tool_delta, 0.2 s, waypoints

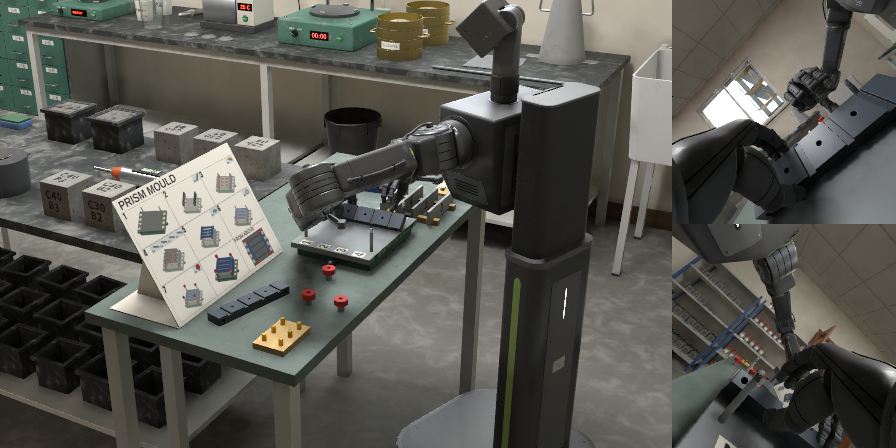R 129 924 2178, -35 67 -65, -32 -74 -59, 33, tips 13 17 105, 20 62 105, 5 62 105, -9 34 55, -18 33 50. L 24 948 2190, 32 74 59, -35 67 -65, 34, tips 13 -16 105, 20 -62 105, 5 -62 105, -9 -35 47, -18 -35 43. Base. Camera 1815, 0 41 91, 100 1 0

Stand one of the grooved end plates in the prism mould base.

R500500519499502499501t500500500i500500500m500500500r500500500l500500500 L500499500500500500486t502462485i498519495m500518492r500499499l500500500 B500500500
